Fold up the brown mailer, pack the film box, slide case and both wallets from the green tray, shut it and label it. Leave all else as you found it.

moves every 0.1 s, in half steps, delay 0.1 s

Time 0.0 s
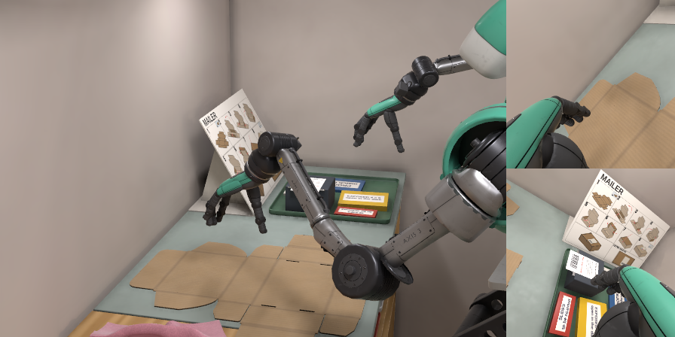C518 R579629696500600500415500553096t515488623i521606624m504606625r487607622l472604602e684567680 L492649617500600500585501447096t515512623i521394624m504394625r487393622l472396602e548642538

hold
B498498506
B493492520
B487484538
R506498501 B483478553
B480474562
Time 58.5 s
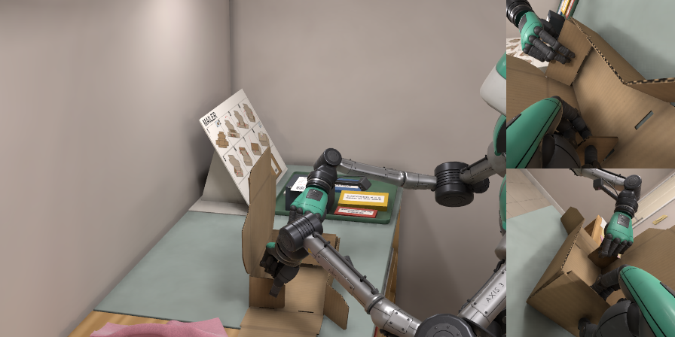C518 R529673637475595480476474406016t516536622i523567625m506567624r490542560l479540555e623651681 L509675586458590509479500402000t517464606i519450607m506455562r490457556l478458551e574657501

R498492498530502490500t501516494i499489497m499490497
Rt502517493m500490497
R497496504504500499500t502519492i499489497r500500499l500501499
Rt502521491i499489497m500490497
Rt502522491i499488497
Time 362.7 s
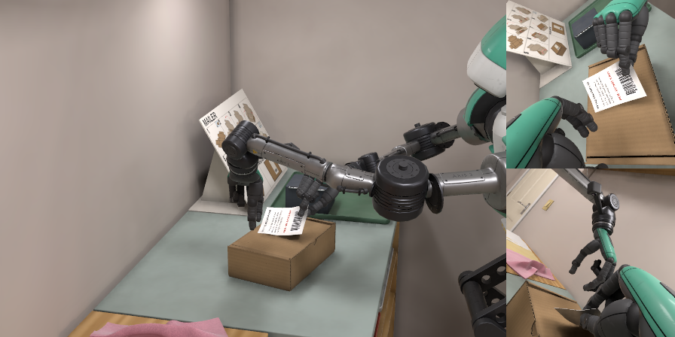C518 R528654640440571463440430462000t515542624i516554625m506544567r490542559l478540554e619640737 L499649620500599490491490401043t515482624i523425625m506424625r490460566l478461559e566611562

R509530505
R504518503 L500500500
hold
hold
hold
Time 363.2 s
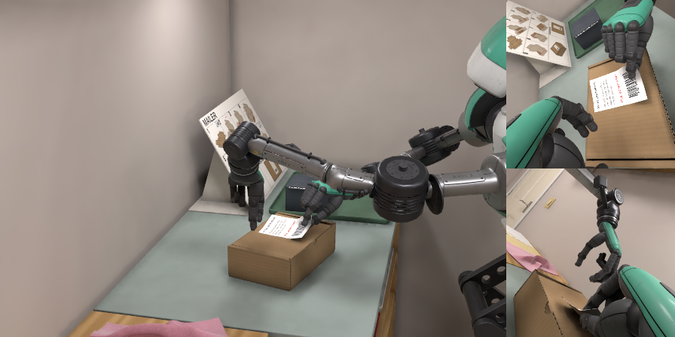C518 R530659641440571463440430462000t515542624i516554625m506544567r490542559l478540554e622643738 L499649620499599490491490401043t515482624i523425625m506424625r490460566l478461559e566612562

L523510538e500504500
L544524575e499512504
L555538595
L551544584
L533538553
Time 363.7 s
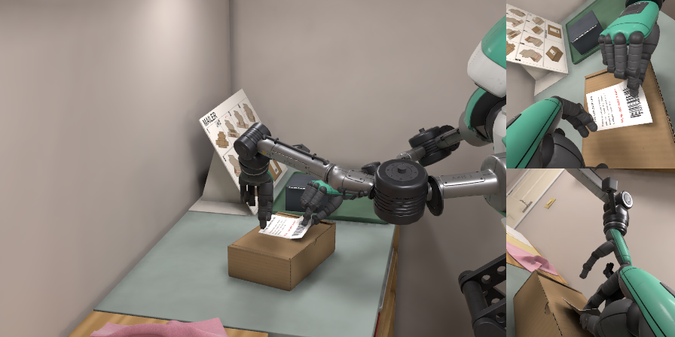C518 R530659641440571463440430462000t515542624i516554625m506544567r490542559l478540554e622643738 L506654632499599490491490401043t515482624i523425625m506424625r490460566l478461559e566614563

L513530520
L500524502
L500522500
L500514500
Li501499500
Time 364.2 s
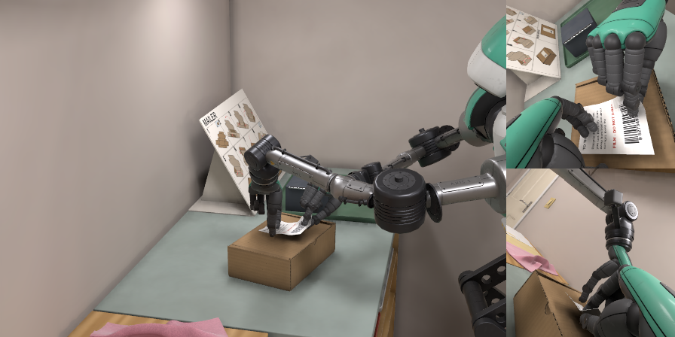C518 R530659641440571463440430462000t515542624i516554625m506544567r490542559l478540554e622643738 L510661639499600490491490401042t515482624i523425625m506425625r490460566l478461559e566618564

hold
Li501498501m501499501
Rt501503499i501496498
Rt500501500i500499500 Li501497501m500498502
R500500500t500499500i500501500
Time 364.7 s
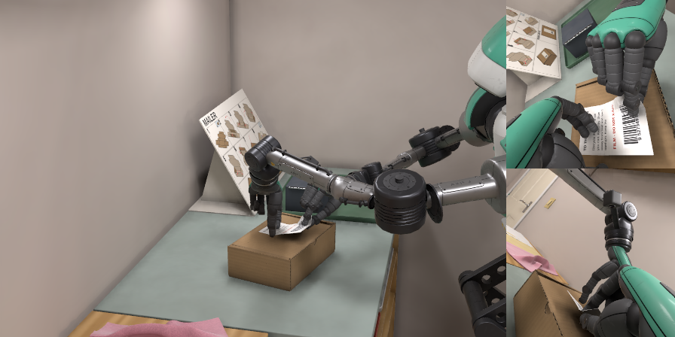C518 R530659641440571463440430462000t515542624i516554625m506544567r490542559l478540554e622643738 L510661639499600491491491401042t515482624i524426625m506425625r490460566l478461559e566619564

Rt500499500i500501500
Rt500498500i500502500 Li500497500m500497501
Rt500497500i499503500 Li500496500
Rt500492500i499506500m500500501r500500501l500500501
Rt500486500i499508500m500499503r500499503l500500502
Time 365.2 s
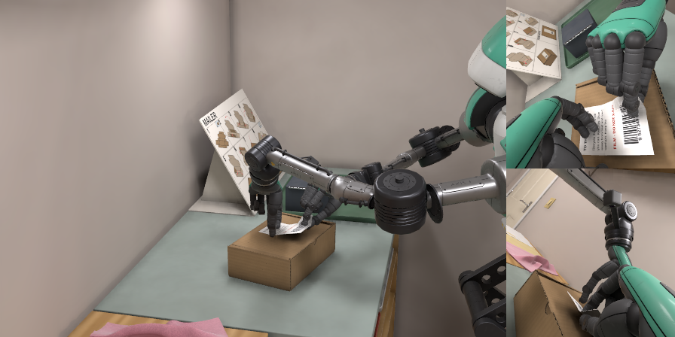C518 R530659641440571463440430462000t515541624i516556625m506544567r490542559l478540554e622643737 L510661639499600491491491401043t515482624i524425625m506425625r490460566l478461559e566619564

Rt500486500m500498504r500498503 Lm500497501
Rt500493500m500499504r500498503l500500502
Rt500500501r500500502 Lm500496501
Rt500502500m500500502r500501503l500500502
Rt500502500m500501502r500500502
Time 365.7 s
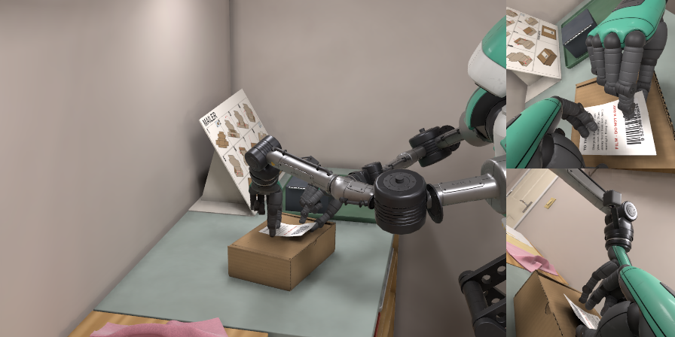C518 R530659641440571463440430462011t515527624i515564625m507542572r490539563l478540557e622643738 L510661639499600491491491401043t515482624i524424625m506425625r490460566l478461559e566619564

Rr500500502 Li500498501m501496502
hold
Rm500501501l501499501
R498498500
R498492500 L500508498i500498500
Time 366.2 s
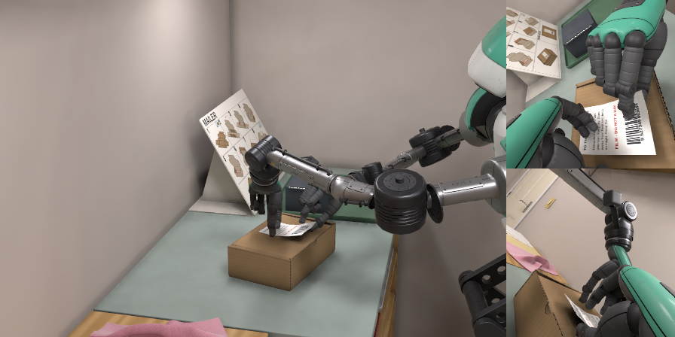C518 R530659641440571463440430462010t515529624i515564625m507543574r490540566l478540559e622643738 L510661639499600491491491401043t515482624i524424626m506425625r490460566l478461559e566619564

R498484500 Lm500495501
R509486505 Li500499500
R524492514e518484519
R533498521
R533496521
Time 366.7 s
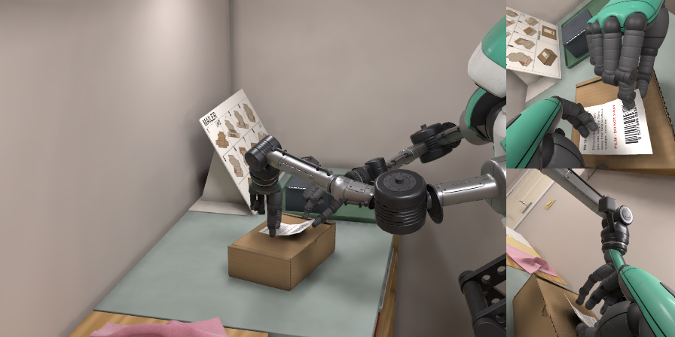C518 R534657643440571463440430462010t515529624i515564625m507544574r490540566l479539559e625640741 L510661639499600491491491401044t515482624i524424626m506424625r490460566l478461559e566619564

R534496519
R533494523
R534486543
R533472565
R533464578 Li500500499
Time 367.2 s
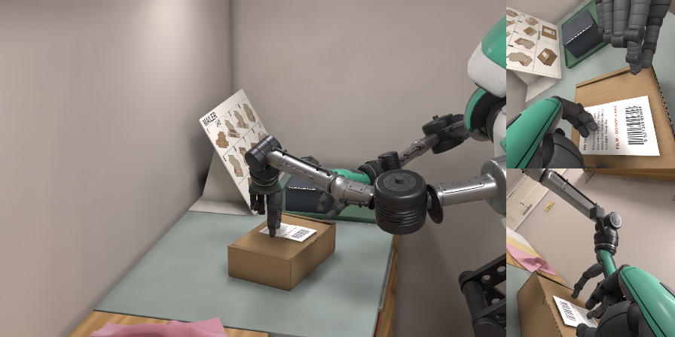C518 R542654650440571463440430462010t515529624i515564625m507544574r490540566l479539559e633636746 L510661639499600491491491401044t515482624i524424626m506424625r490460566l478461559e566619564

R533464579
R533464579498500500500
R531462577
R530466571 Li500501501
R529468565e565402499
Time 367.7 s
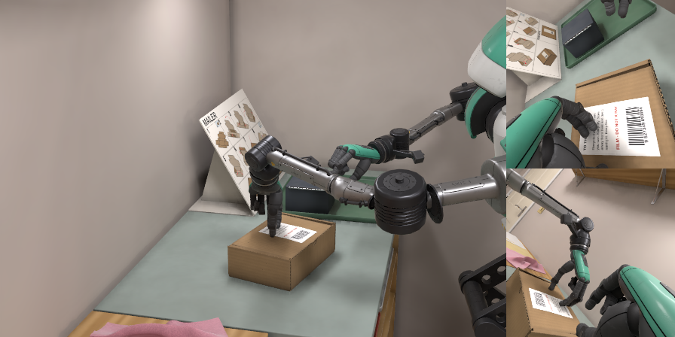C518 R551644672440571463440429463010t515529624i515564625m507544574r490540566l479539559e655609755 L510661639499600491491491401043t515482624i524424625m506425625r490460566l478461559e566619564

R521478550 Lm500495502
R510488528
hold
hold
Lm501495502
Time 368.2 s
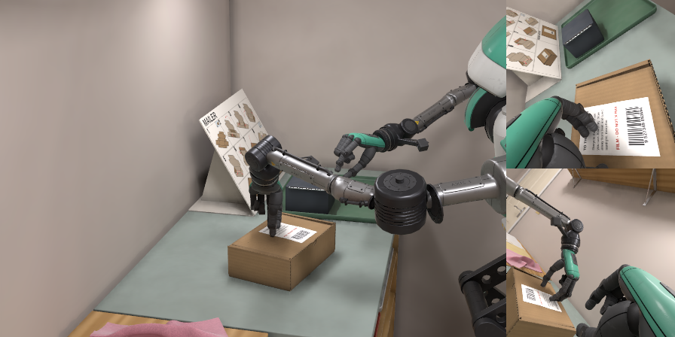C518 R554641678440571463440429463010t515529624i515564625m507544574r490540566l479539559e662601754 L510661639499600491491491401043t515482624i524424626m506424625r490460566l478461559e566619564

hold
hold
R496500501 Li500501499
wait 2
Li500499500m500494501
R500500500
L500504498
L500490498
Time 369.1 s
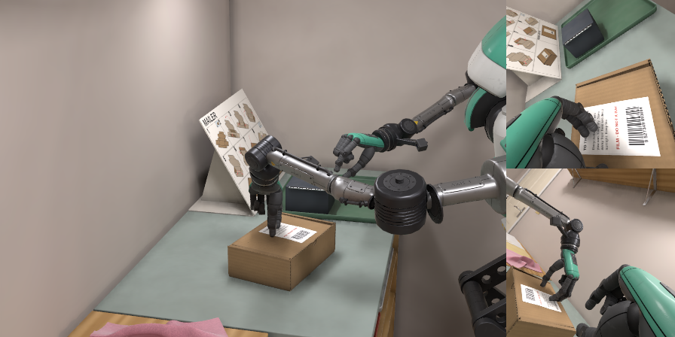C518 R554641678440571463440429463010t515529624i515564625m507544574r490540566l479539559e662601754 L510661639499600491491491401043t515482624i524425625m506424625r490460566l478461559e566619564

L500480500498496500500
L498480500498484500500m500499501
L498490498498470500500m500504499
L501498496500462500500m500505499e502494470
L500500498500460500500
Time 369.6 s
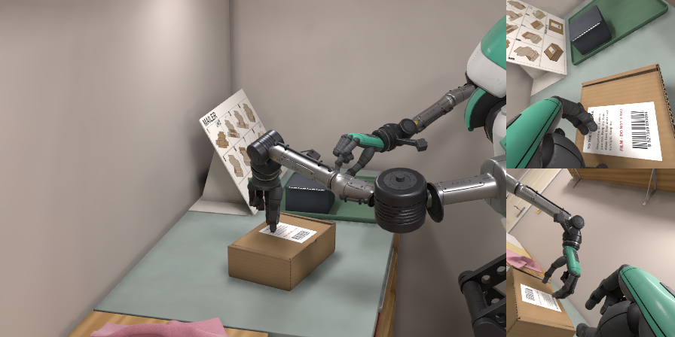C518 R554641679440571463440429463010t515529624i515564625m507544574r490540566l479539559e662601754 L510658639501599490505490401044t515482624i524425625m506422626r490460566l478461559e566617560

L498498498500460500500
L498500498500460500500
L498498498500460500500
L498500498500460500500
L500500498500462500500
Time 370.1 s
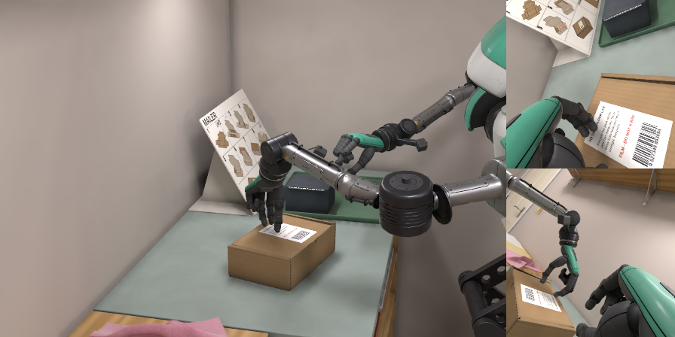C518 R554641678440571463440429463010t515529624i515564625m507544574r490540566l479539559e662601754 L510658638504599490539490409043t515482624i524424625m506424625r490460566l478461559e567616554

L500502498500464500500
L500512500500478500500
L503522496
L518518488e507502479
L531506482e511496465
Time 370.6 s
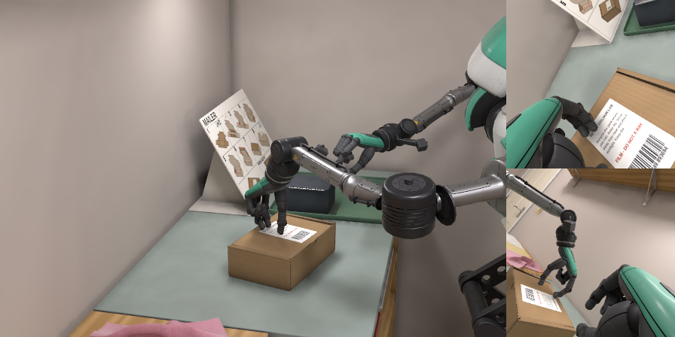C518 R554641679440571463440429463010t515529624i515564625m507544574r490540566l479539559e662601754 L510661638506599492557490418043t515482624i524424625m506424625r490460566l478461559e568617553

L542502476
L542502476
L540502475
L540502477
L542500476
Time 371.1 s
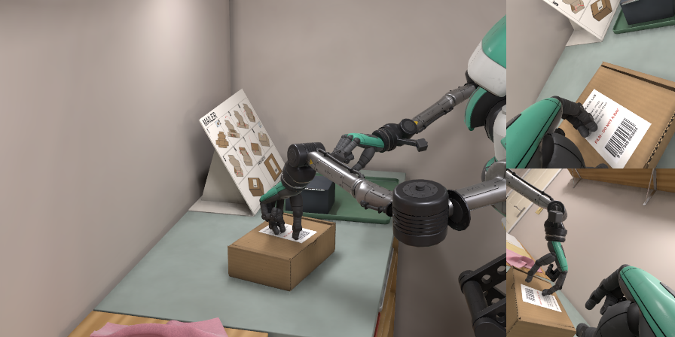C518 R554641678440571463440429463010t515529624i515564625m507544574r490540566l479539559e662601754 L519662633506600492557490418043t515482624i524424625m506424625r490460566l478461559e571617543

L542500476
L540500475
L535496481
L522482489
L509472495
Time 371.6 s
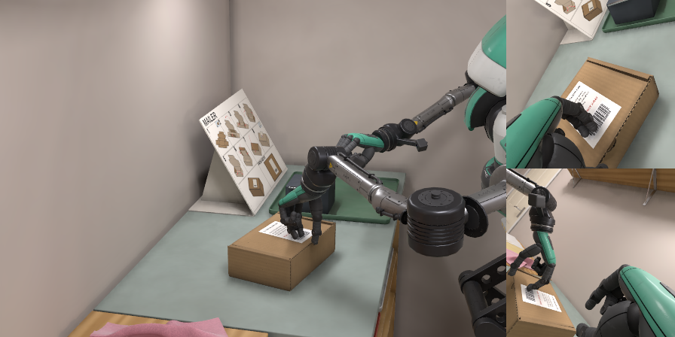C518 R554641678440571463440429463010t515529624i515564625m507544574r490540566l479539559e662601754 L529662627506600492557490418043t515482624i524424625m506424625r490460566l478461559e576617534

L500478500
L500490500
L500498500
hold
L495500505
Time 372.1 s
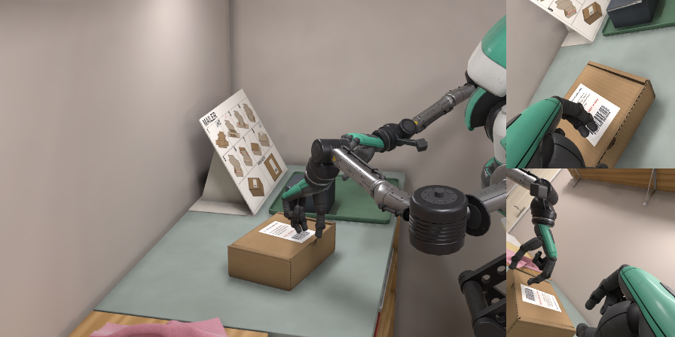C518 R554641678440571463440429463010t515529624i515564625m507544574r490540566l479539559e662601754 L530658627506599492557490418043t515482624i524424625m506424625r490460566l478461559e576616534

L478502529e482494530
L460502553
L452502568
L452502570
L452502568
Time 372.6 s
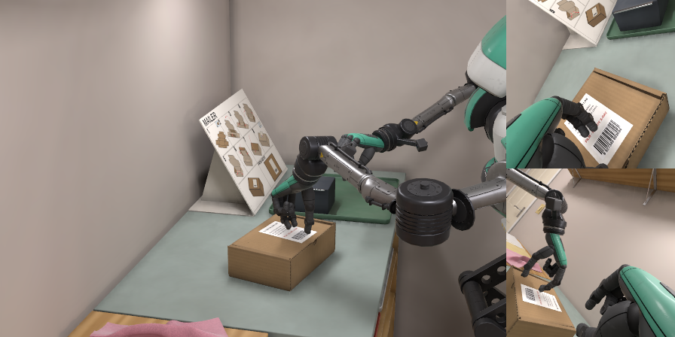C518 R554641679440571463440429463010t515529624i515564625m507544574r490540566l479539559e662601754 L524658635507599492557489418043t515482624i524424625m506424625r490460566l478461559e571615543

L455504560
L471514536
L492522511
L516518490
L533506481
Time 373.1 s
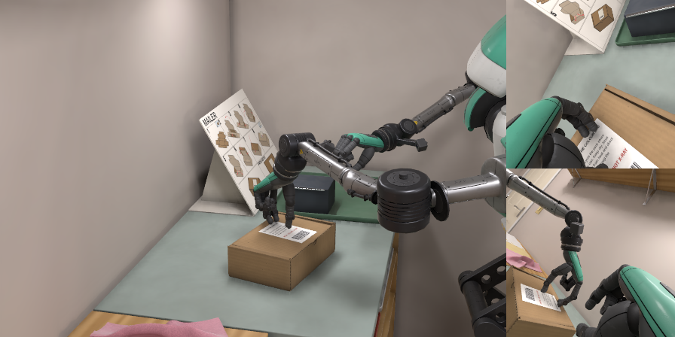C518 R554641679440571463440429463010t515529624i515564625m507544574r490540566l479539559e662601754 L515661647507599491557489418043t515482624i524424625m506424625r490460566l478461559e567616557

L542502476
L542502476e512496459
L540502475
L540500475
L540500475
